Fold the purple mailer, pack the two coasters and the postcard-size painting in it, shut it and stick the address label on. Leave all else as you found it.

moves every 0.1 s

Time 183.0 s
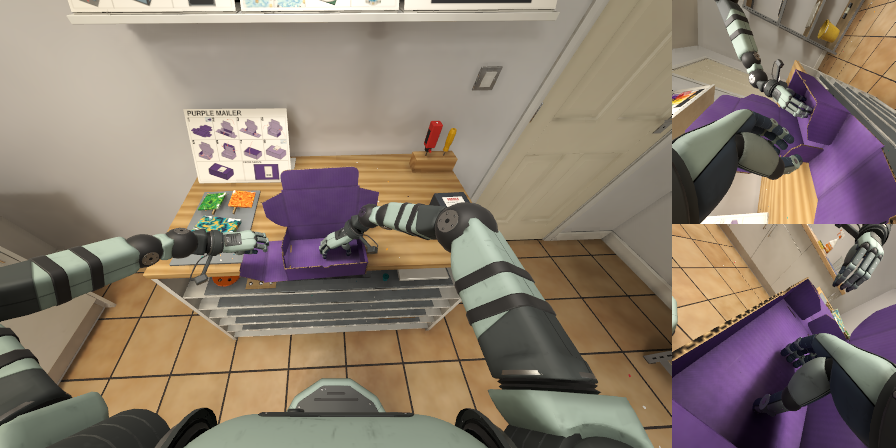C550 R502664355499600502401499490067t513499605i518578605m503579605r490579602e556575311 L446641346519591537405527483015t513473604i518447605m504445605r489445602e384568270 E500550

Rt499517500 L506516546504504519500t501500500i500501500m500501500r500501500
Rm499495501 L503532535503503513500t500503501i500498500
L501544522
L509534507
L522514495
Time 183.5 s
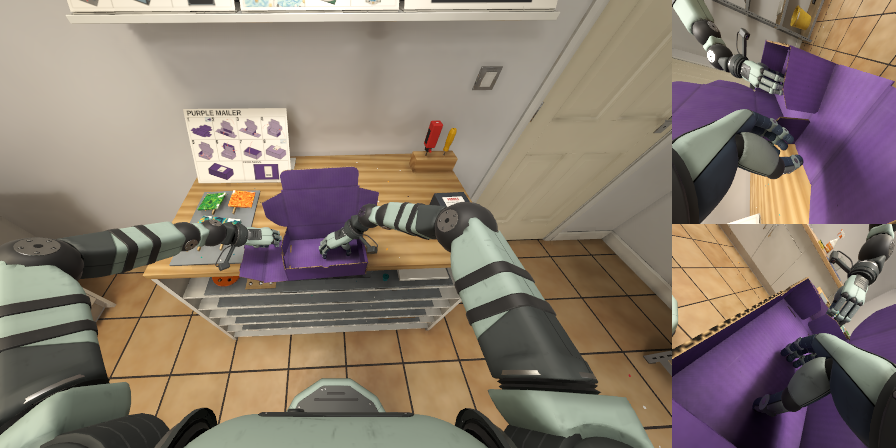C550 R502664355499600502401499490067t513499604i518578605m504580605r490579602e556574310 L448656358507592539402513487018t513476604i518445605m504445605r489445602e397571288 E500550

Rt498517500 L530501490e503501503
L532499489e504502504
L532501497
Rm499494501 L533501509
L529501517
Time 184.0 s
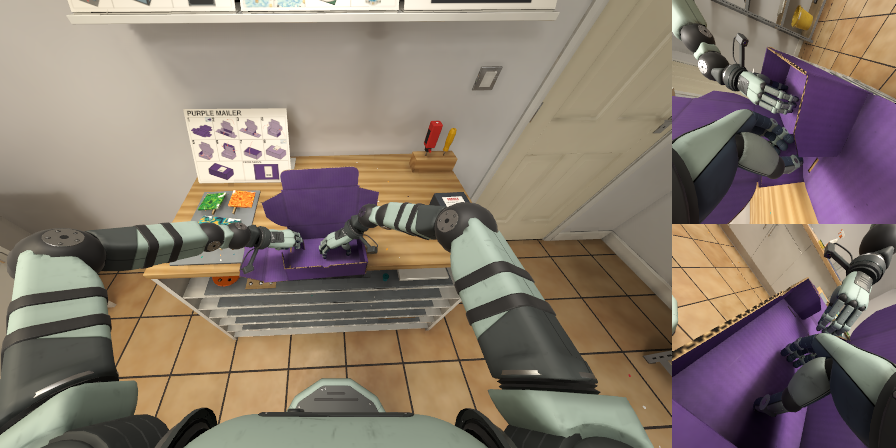C550 R502664355499600502401499490067t512500604i518578605m503580605r490579602e556575311 L467656357507592539402513486018t513476604i518445605m504446605r489446602e402572293 E500550

L522501520r500499500
Rm499494502 L514502520
L508502519
Rm499493502 L504501513
Rt499516500 L501499506r500498501
